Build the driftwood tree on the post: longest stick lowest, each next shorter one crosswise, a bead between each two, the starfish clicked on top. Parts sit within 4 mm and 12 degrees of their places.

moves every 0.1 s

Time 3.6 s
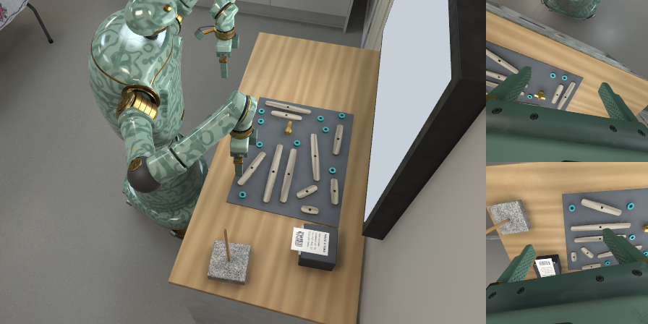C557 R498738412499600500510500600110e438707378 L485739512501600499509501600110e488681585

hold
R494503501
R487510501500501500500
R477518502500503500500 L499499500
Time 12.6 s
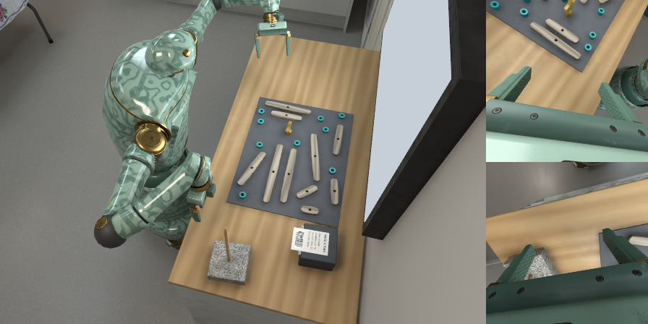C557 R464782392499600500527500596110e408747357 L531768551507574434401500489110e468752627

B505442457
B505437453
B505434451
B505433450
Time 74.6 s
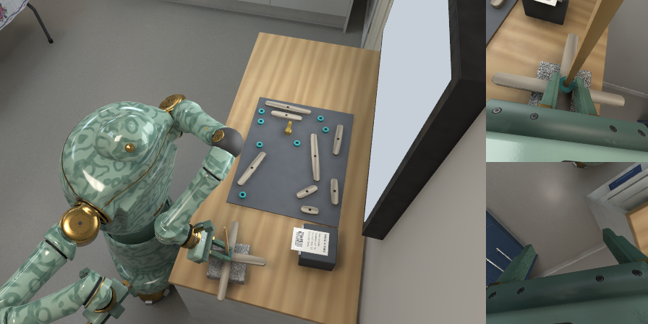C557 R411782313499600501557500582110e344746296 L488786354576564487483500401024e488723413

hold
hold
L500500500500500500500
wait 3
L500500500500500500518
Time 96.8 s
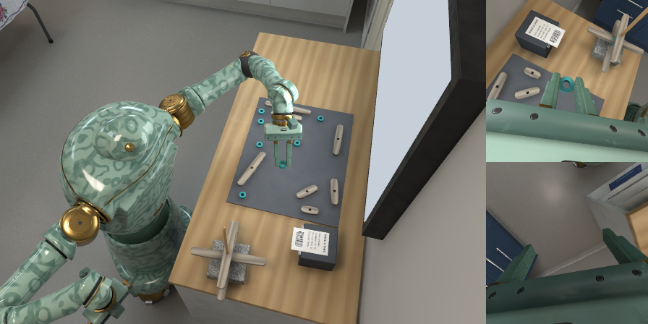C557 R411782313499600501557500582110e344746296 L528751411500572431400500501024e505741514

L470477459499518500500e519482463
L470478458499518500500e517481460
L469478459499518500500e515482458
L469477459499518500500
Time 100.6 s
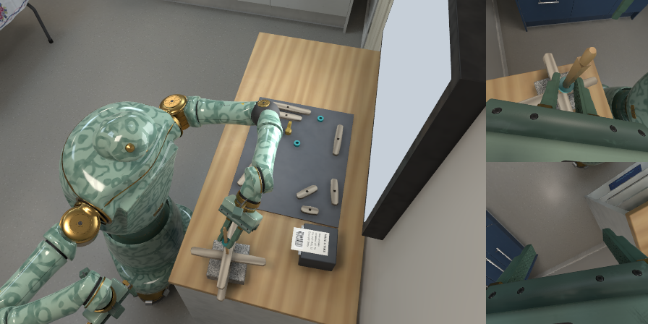C557 R411782313499600501557500582110e344747296 L485762353456572447423500564023e517737453

L499548501
L500541501
L500530501
L500520501
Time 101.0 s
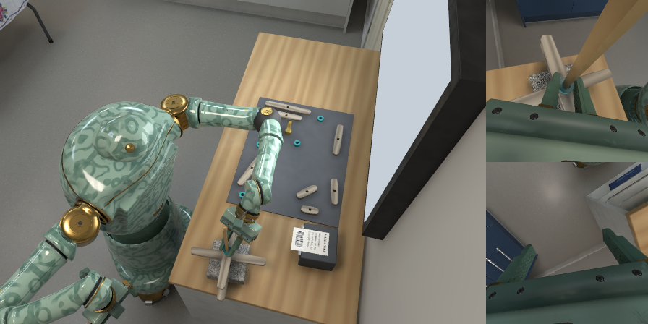C557 R411782313499600501557500582110e344747296 L486778353456572446423500564022e519747454

L500511501
hold
hold
L500499500500500500500
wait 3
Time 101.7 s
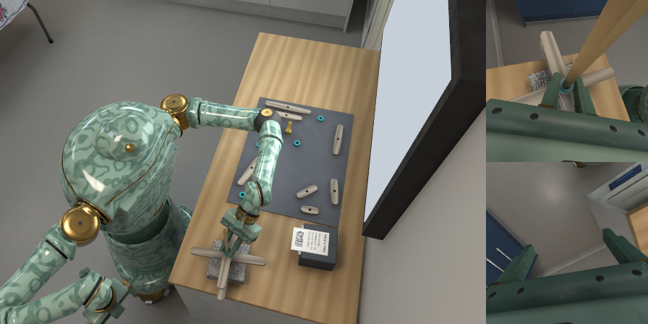C557 R411782313499600501557500582110e344747296 L486780353456572446423500564022e519748454

L500500501500500500518
hold
hold
L499499500
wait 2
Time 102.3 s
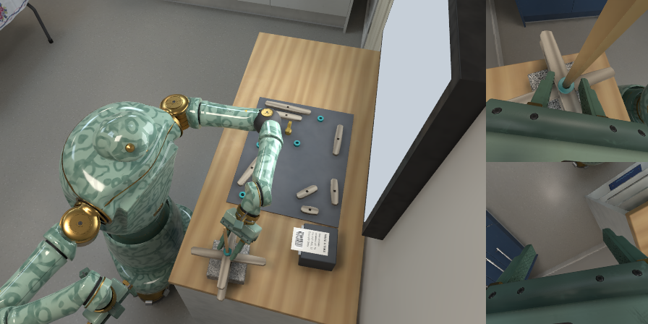C557 R411782313499600501557500582110e344747296 L486780353456572446423500564040e519748454

L507491510
L516483521
L524481532500499500500
L529485540500497500500
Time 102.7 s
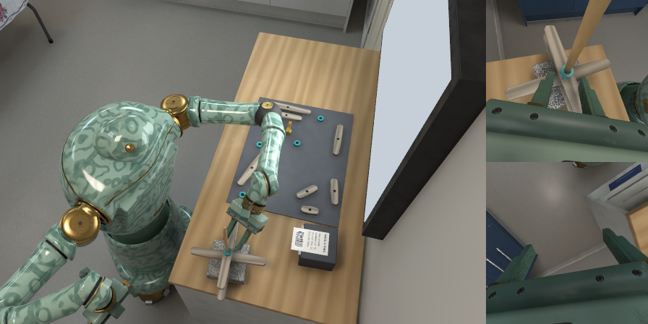C557 R411782313499600501557500582110e344747296 L492774361456572446422500563040e520746462

L531491545500492501500
L531497547500488501500
L529501547500484500500
L528503545500482500500
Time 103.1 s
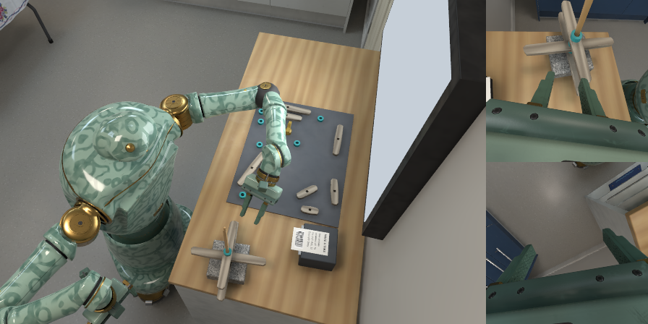C557 R412782313499600501557500582110e344746296 L505772380466571439413500549040e519747485

L527504545499481501500
L526504546499480501500
L525503546500480500500e476501550
L524503546500481500500e473501547
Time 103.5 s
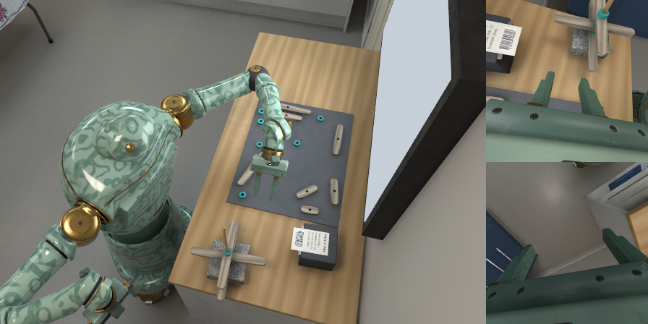C557 R412782313499600501557500582110e344746296 L517774400484570430402500522040e511749508

L523503546499481500500e470502544
L523504547500481500500
L521503548500481500500
L520504548500481500500
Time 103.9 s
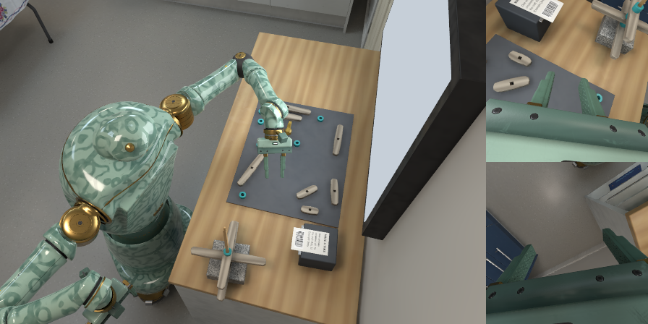C557 R411782313499600501557500582110e344746296 L526775417502569428400500497040e497751525

L520504549499480500500
L519504549499480499500
L517503550500481499500
L515503550500481500500
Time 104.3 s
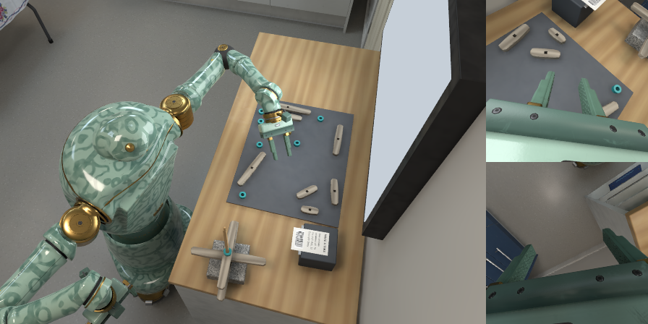C557 R411782313499600501557500582110e344746296 L535777441526568431406500465040e480752538

L515503550499480500500e462505518
L514504551499480499500e462505515
L512504552500481499500e465504511
L511503552500481499500e466503509
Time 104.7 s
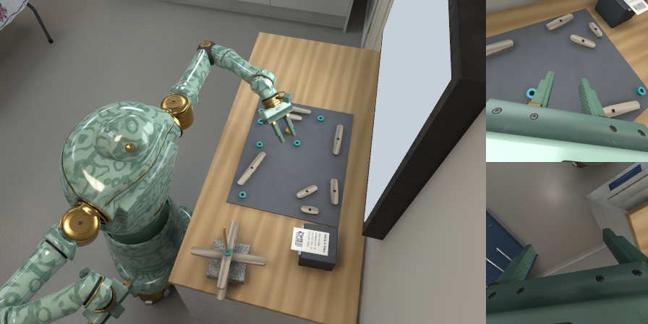C557 R411782313499600501557500582110e344746296 L541779463545567440420500440040e464754545

L510504552500480499500e467502507
L508504552500480499500e468501505
L506503552500480499500e469500504
L505503553500480499500e473501502
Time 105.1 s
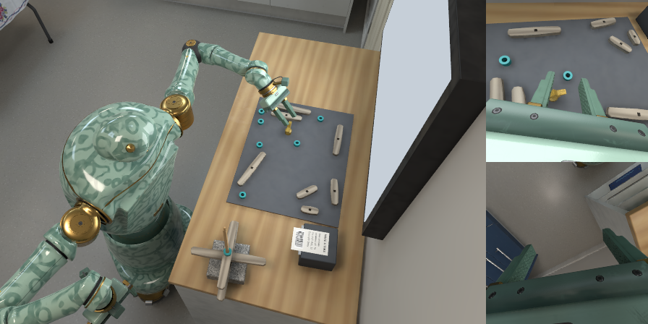C557 R411782313499600501557500582110e344747296 L545781485561565455441500419040e450755547

L505504554500481499500e475502501
L504506554500481499500e477502500
L502511552500484500500e478503500
L501516546500488500500e483504499
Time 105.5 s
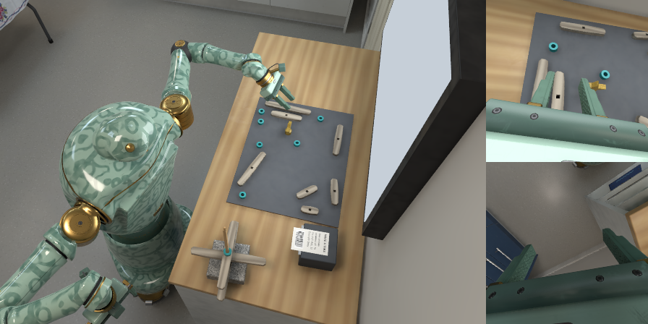C557 R411782313499600501557500582110e344746296 L546784508571565473465500406040e439756547

L500521532500493499500
L500522517501497499500
L500513507501499500500
hold
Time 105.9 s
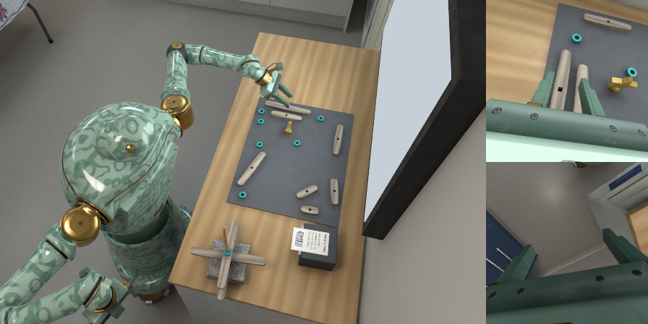C557 R411782313499600501557500582110e344747296 L547792517573564478471500404040e436757547

L500500500
hold
hold
hold
L501513502
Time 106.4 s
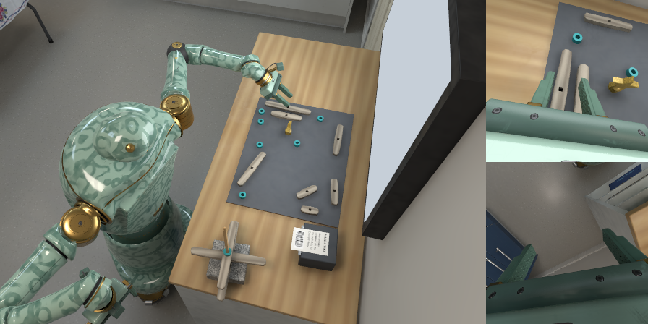C557 R411782313499600501557500582110e344747296 L547792517573564478471500404040e436757547

L502525503
L502527502
L500521501e500508500
L499512501
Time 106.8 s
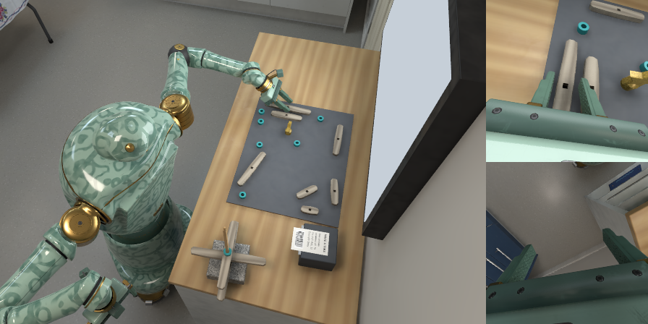C557 R411782313499600501557500582110e344746296 L548801518574563478471500404040e437760547

hold
hold
hold
hold
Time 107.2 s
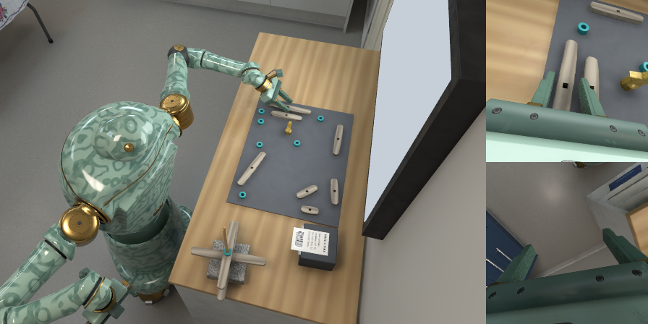C557 R411782313499600501557500582110e344746296 L548801518574563477471499404040e437761547

L499495500
L499483500
L500474500
L500476500
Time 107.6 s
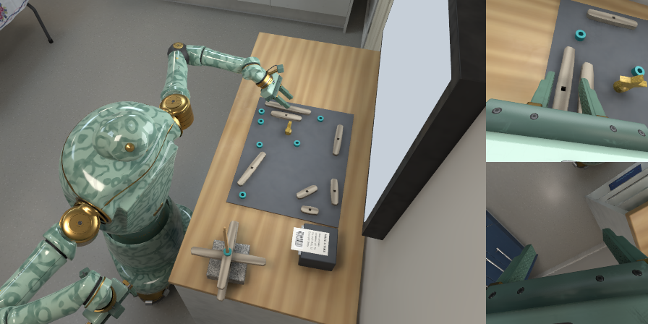C557 R411782313499600501557500582110e344746296 L548794518573564478471500404040e437758547

L500486500
hold
hold
hold
L500512500e501508499
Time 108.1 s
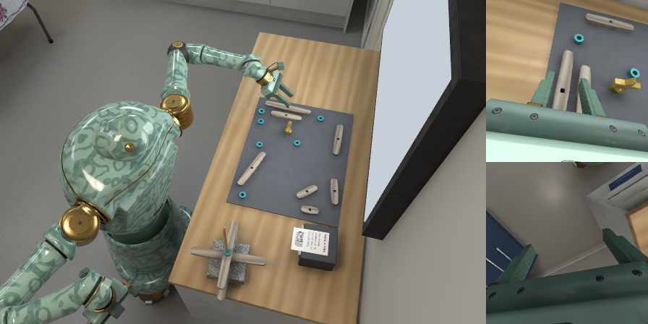C557 R411782313499600501557500582110e344746296 L548792518573565478471500404040e437757547

L500525500
L500527501
L499521501
L498512500
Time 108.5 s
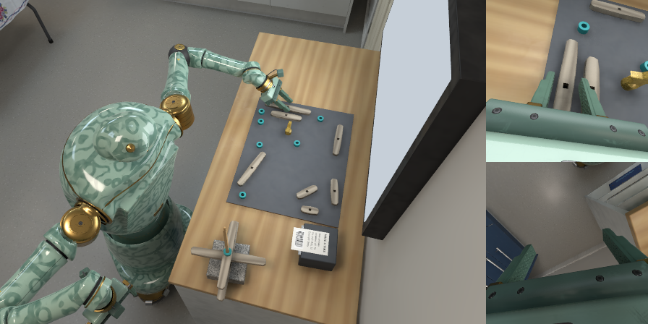C557 R411782313499600501557500582110e344747296 L548802518573564478471500404040e437760547

hold
hold
hold
L500500500500500500460
hold
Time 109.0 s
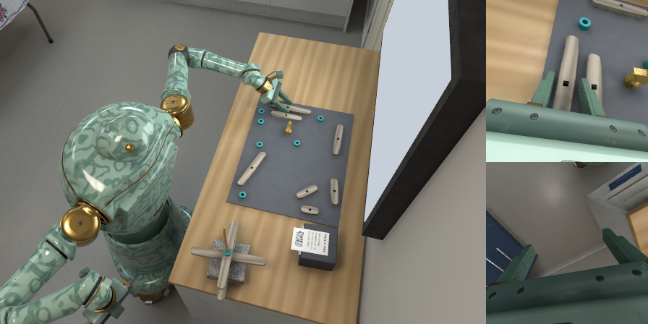C557 R411782313499600501557500582110e344747296 L548803518573564478471500404036e437760547

hold
hold
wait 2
L500486497
L500472491
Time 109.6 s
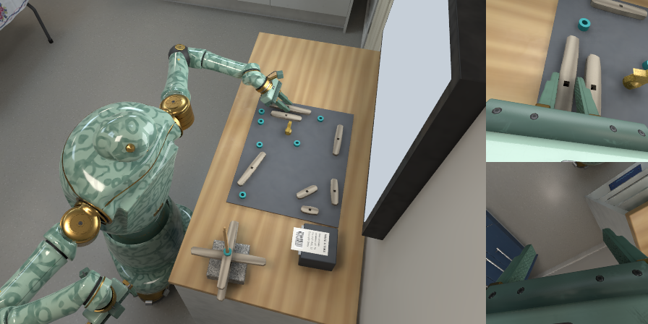C557 R411782313499600501557500582110e344747296 L548801517573564478471500404027e437759547

L499464480e504493501
L498463468e509494501
L498466459e515494501
L498471453e522493501
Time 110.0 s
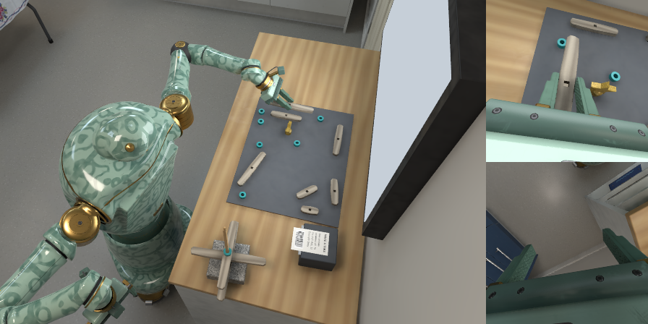C557 R411782313499600501557500582110e344747296 L547786505573565478471500404027e441756547

L497475450500499500500e528494500
L496477449e533494499
L495479449499499500500e538494496
L494479449e544494492
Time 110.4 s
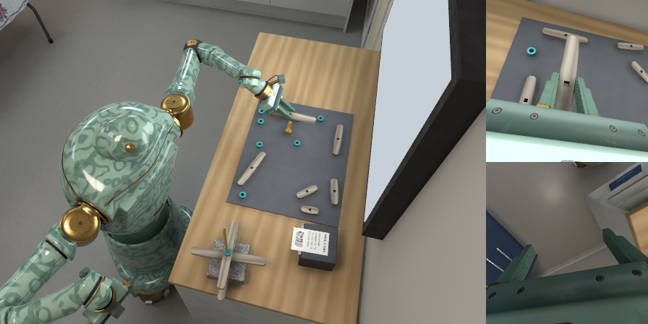C557 R411782313499600501557500582110e344747296 L545776484573565479473500404027e455753547

L492479449500499500500e549494489
L491478450e554493482
L490479450500499500500e558495475
L488479450500499500500
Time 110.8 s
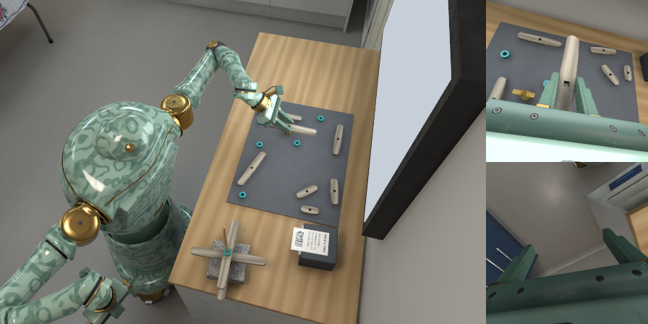C557 R411782313499600501557500582110e344747296 L541767462574565480474500403027e478751539

L487479450500499499500
L486478451
L484478451500499500500e552483446
L482479451500498501500e543471443
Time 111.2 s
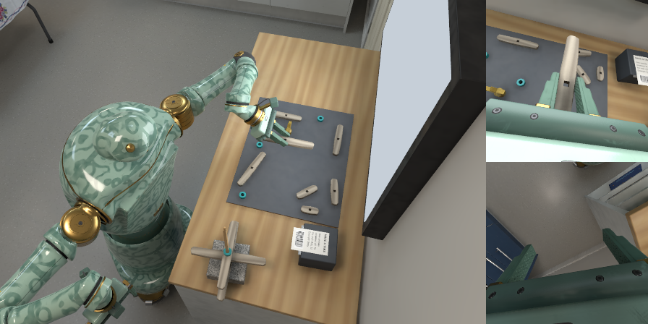C557 R412782313499600501557500582110e344747296 L535758441574564481476500403027e502747519

L481480452e530459446
L481480453500499500500e517454447
L480479453e509452449
L478479453500499500500e501451448
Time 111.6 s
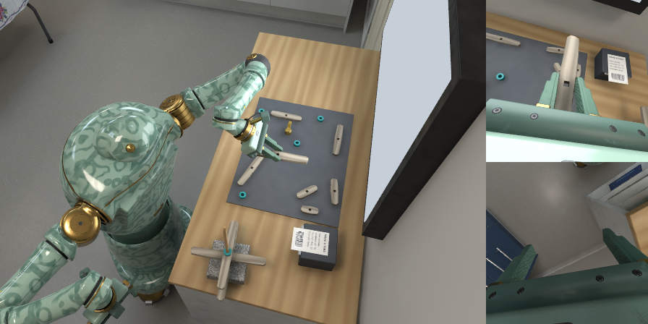C557 R412782313499600501557500582110e344747296 L527750420575564483478500403027e512728496

L477479454e494454448
L476479455e489460450
L475479455499500500500
L475480455499499500500
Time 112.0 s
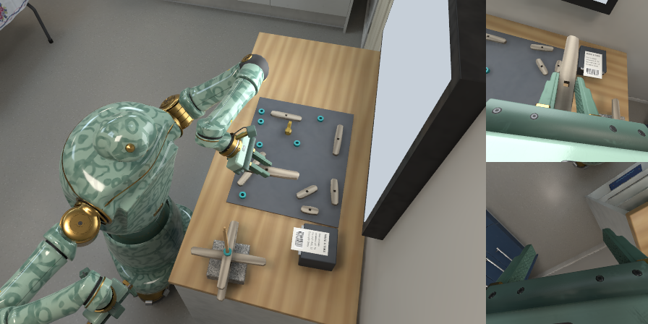C557 R411782313499600501557500582110e344747296 L517741401575565484479500402027e508710474

L474480455
L473480455500499499500
L472480456
L471481456
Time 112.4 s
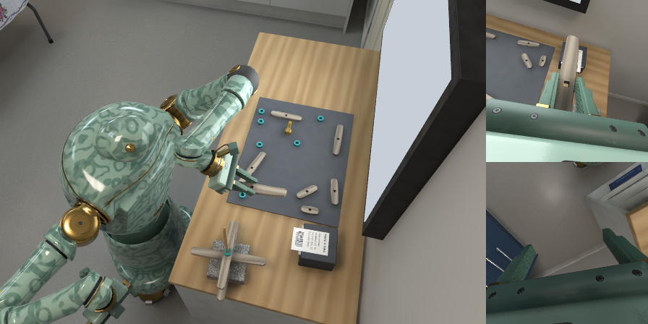C557 R411782313499600501557500582110e344747296 L505733381575564486482501402027e498701452

L471483456499500500500
L471486456
L472493458
L476500463
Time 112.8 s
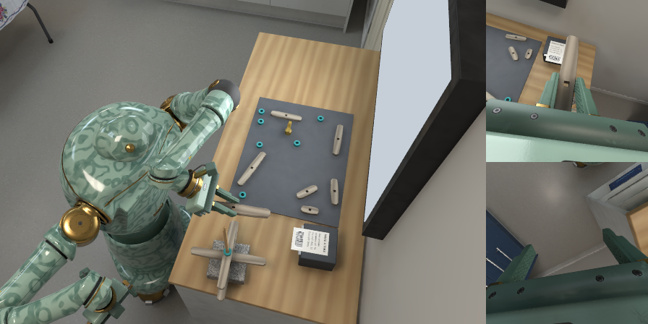C557 R411782313499600501557500582110e344747296 L492728363575565487482500402027e485698434

L483507474
L490512485
L496509494
hold
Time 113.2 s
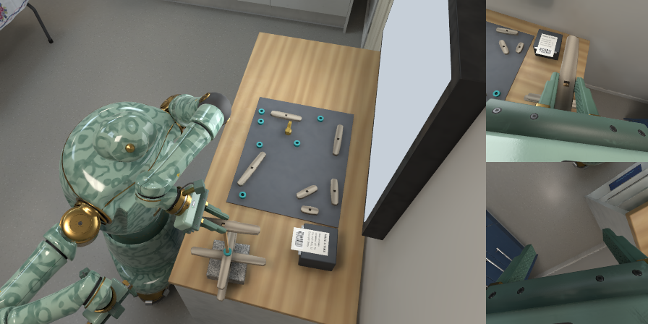C557 R411782313499600501557500582110e344747296 L487731355575564486482500402027e480700426

L500500500500500500500
hold
hold
L501501500
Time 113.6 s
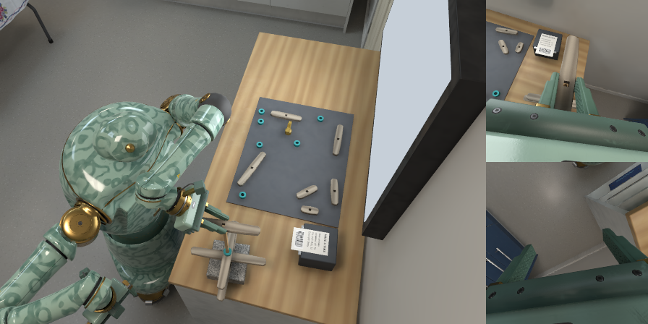C557 R411782313499600501557500582110e344747296 L487732355575564486482500402027e480700426

L502504499
L501508499
L500510500
L499506501
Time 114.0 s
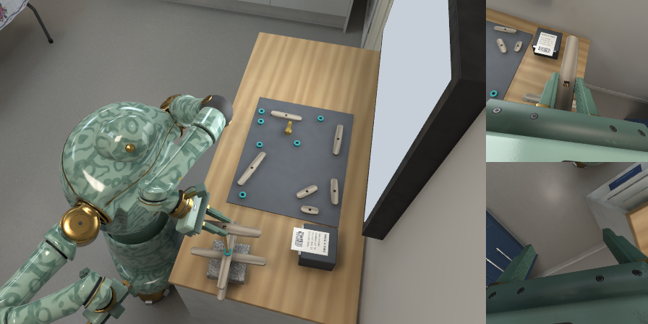C557 R411782313499600501557500582110e344747296 L488735354575564486482500402027e482702425

hold
hold
L500501501
hold
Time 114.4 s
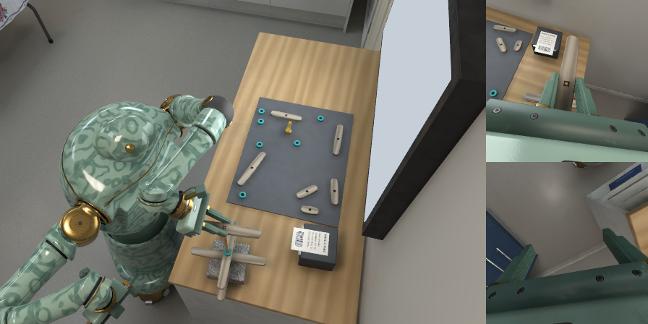C557 R411782313499600501557500582110e344747296 L488736354575564486482500402027e482702425

L500501501
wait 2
L500501500
hold
L500502500
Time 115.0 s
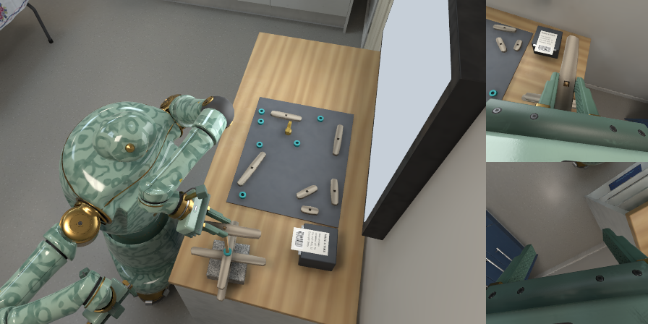C557 R411782313499600501557500582110e344747296 L488736354575565486482500402027e482702425

hold
hold
hold
L499514501e502502499
